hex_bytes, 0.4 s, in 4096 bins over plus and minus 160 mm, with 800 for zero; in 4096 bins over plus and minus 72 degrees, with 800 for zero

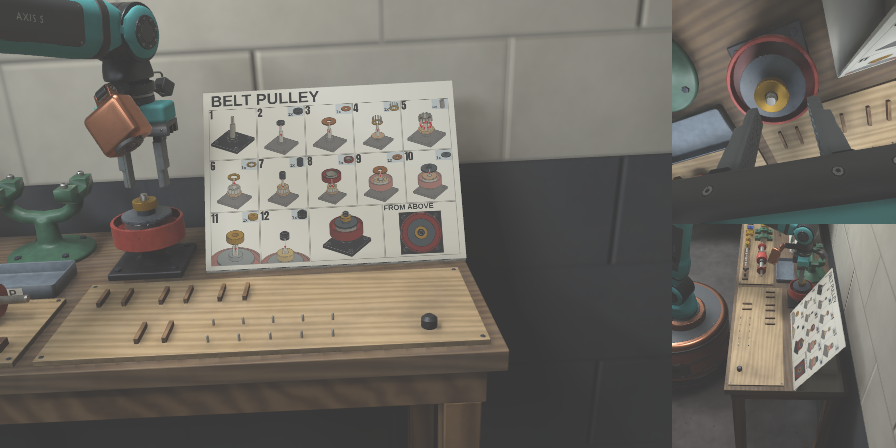R -315 274 945, 0 100 0, 99 0 -10, 46. Camera 418, -2 36 93, 100 5 0

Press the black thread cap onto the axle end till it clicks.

622BF3839801805723A60
